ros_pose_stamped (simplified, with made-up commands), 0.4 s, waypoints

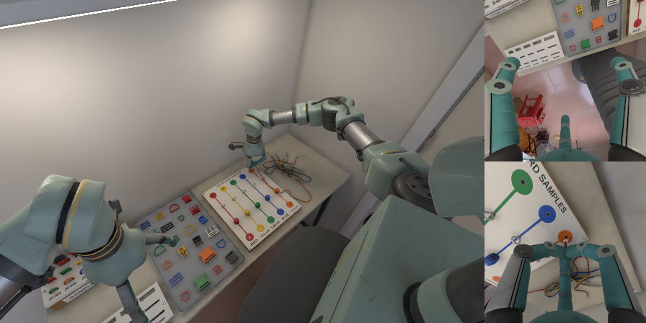R 534 -395 816, 0 0 -100, 22 -98 0, 0, tips 0 -7 134, 6 5 134, -7 4 132. L 405 171 1070, 0 0 -100, 0 -100 0, 142, tips 0 82 147, 71 -41 147, -71 -41 147. Base. Camera 159 149 1537, 43 -54 -73, -78 -62 -1
right_pose: {position: {x: 0.5344, y: -0.3954, z: 0.8163}, orientation: {x: 0.994, y: 0.111, z: -0.001, w: 0.002}}
right_gripper: {position: 0.0000}
right_thumb: {thumb_x: 0.0000, thumb_y: -0.0069, thumb_z: 0.1340}
right_index: {index_x: 0.0065, index_y: 0.0046, index_z: 0.1342}
right_middle: {middle_x: -0.0066, middle_y: 0.0037, middle_z: 0.1321}
left_pose: {position: {x: 0.4048, y: 0.1709, z: 1.0705}, orientation: {x: -1.000, y: 0.000, z: 0.001, w: 0.001}}
left_gripper: {position: 0.1421}
left_thumb: {thumb_x: 0.0000, thumb_y: 0.0820, thumb_z: 0.1466}
left_index: {index_x: 0.0711, index_y: -0.0411, index_z: 0.1465}
left_middle: {middle_x: -0.0711, middle_y: -0.0410, middle_z: 0.1465}
base: {forward: 0.0000, left: 0.0000, turn_left: 0.000}

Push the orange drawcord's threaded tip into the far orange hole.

right_pose: {position: {x: 0.5346, y: -0.3931, z: 0.8165}, orientation: {x: 0.994, y: 0.111, z: -0.001, w: 0.002}}
right_thumb: {thumb_x: 0.0000, thumb_y: -0.0013, thumb_z: 0.1305}
right_index: {index_x: -0.0006, index_y: -0.0007, index_z: 0.1286}
right_middle: {middle_x: -0.0025, middle_y: 0.0009, middle_z: 0.1291}
left_pose: {position: {x: 0.4047, y: 0.1708, z: 1.0705}, orientation: {x: -1.000, y: 0.000, z: 0.001, w: 0.001}}
